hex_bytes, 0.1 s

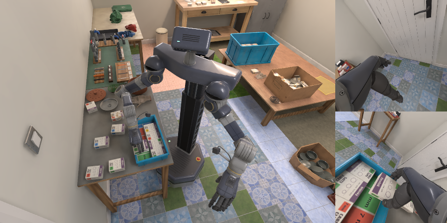R -162 950 570, 0 100 0, 32 0 -95, 66, tips 15 7 124, 23 89 125, 6 89 125, -10 43 56, -22 42 51. L 220 805 244, -18 98 1, 40 7 91, 96, tips 15 12 123, 21 -106 124, 4 -106 125, -13 -107 122, -28 -104 102. Base. Camera 1070, 1 74 67, 100 -1 0

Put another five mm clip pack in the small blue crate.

8438118027FC80B7F7770800800800800800800800800800800800800800800800800800800800800800000800800800800800800800800800800800800800800800800800800
